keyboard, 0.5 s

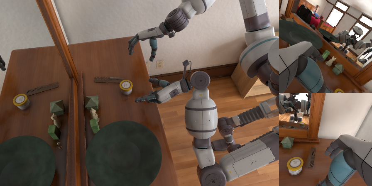R 11 824 807, -24 93 -27, -94 -15 31, 92, tips 21 2 153, 30 115 155, 6 114 154. L 29 836 586, -78 45 44, 49 -1 87, 77, tips 22 8 153, 22 -124 155, 9 -54 93. Camera 983, 0 83 56, 100 0 0

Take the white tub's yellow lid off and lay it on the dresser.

L> a22 f50 w74 i1 q4 j1
